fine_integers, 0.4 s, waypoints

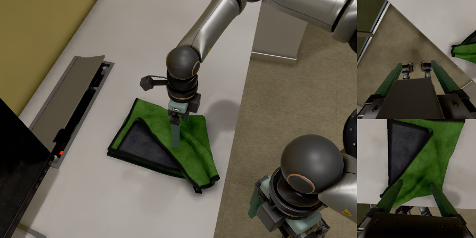R 440 -382 63, 3 1 -100, -74 -67 -2, 75. L 473 -31 213, 0 0 -100, 0 -100 0, 80. Camera 708 74 798, -30 -53 -79, -86 50 0
43964,-38234,6335,-28595,12628,-328,7539,47279,-3084,21294,31415,12,-10,8000

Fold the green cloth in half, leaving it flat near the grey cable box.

45918,-41126,6917,-30445,7344,-268,6640,47290,-3090,21277,31416,13,-8,8000
